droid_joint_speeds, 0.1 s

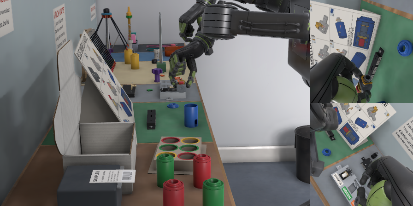R joints 110 85 -92 126 -89 68 -163, 395 -303 182, -1 0 -100, 90 43 -1, 0, tips 17 37 106, 19 57 108, 7 44 74, -10 40 66, -21 40 59. L joints 94 -13 -101 85 55 -115 73, 445 -52 97, 5 65 -76, -100 8 -1, 12, tips 15 -28 124, 16 -65 125, 6 -44 64, -10 -41 57, -22 -41 52. Torso joints 275. Base. Camera 504 1505 486, 2 -96 -28, -100 -1 -2

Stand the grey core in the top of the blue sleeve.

[-0.02, 0.00, -0.02, 0.01, -0.02, -0.02, 0.00, 1.00, 0.000, 0.000, 0.000, 0.000, 0.000, 0.000, 0.000, 0.000, 0.000, 0.000, 0.000, 0.000, 0.000, 0.000, 0.000, 0.13, 0.27, 0.08, 0.36, 0.15, -0.01, 0.62, 1.00, 0.000, 0.000, 0.000, 0.000, 0.000, 0.000, 0.000, -0.003, -0.013, 0.000, 0.000, 0.000, -0.003, -0.009, -0.008, 0.009, 0.000, 0.000, 0.00]
